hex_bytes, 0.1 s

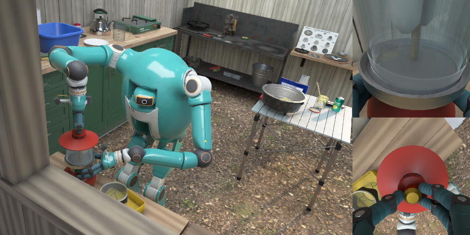R -295 641 1001, 0 100 1, -31 -1 95, 21, tips 0 -19 146, 12 19 147, -12 19 147. L -292 829 1001, -95 26 -17, -18 1 98, 76, tips 0 47 146, 12 -42 147, -12 -51 147. Base. Camera 912, 6 48 88, 99 -13 0

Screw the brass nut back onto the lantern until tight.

8008008007F88087F4F2F80084A7EC8007B78038008107FC800800800800800800831800800800800800800800800800800800800
